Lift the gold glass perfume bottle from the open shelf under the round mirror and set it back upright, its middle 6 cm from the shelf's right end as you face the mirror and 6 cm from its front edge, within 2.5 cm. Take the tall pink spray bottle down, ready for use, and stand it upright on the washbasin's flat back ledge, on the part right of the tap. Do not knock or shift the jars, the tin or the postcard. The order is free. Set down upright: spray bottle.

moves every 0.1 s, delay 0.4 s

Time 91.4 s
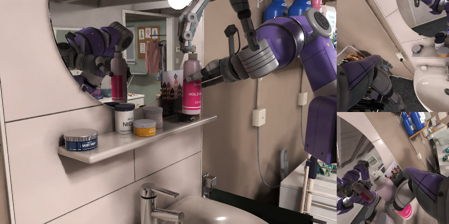C511 R517522474416536540543500590043t515515624i521572625m504573625r488571621e594489482 L520499389500600500599500513096t515512623i521394624m504394625r487393622e568492333

R510553512499516499500e454522496
R511552514499514500500
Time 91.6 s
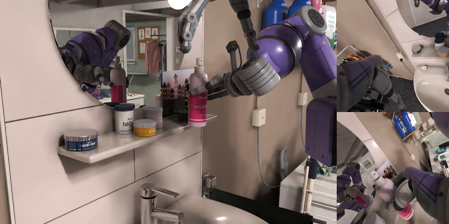C511 R521532474421536550553500585043t515515624i521572625m504573625r488571621e588488479 L520499389500600500599500513096t515512623i521394624m504394625r487393622e568492333

R512551515500513500500
R514550516500510500500
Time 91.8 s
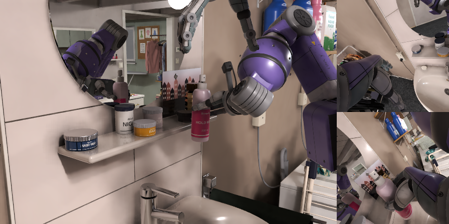C511 R524546477429535561566500576043t515515624i521572625m504573625r488571621e573491474 L520499389500600500599500512096t515512623i521394624m504394625r487393622e568492333

R514549519499508500500
R513547523499505499500
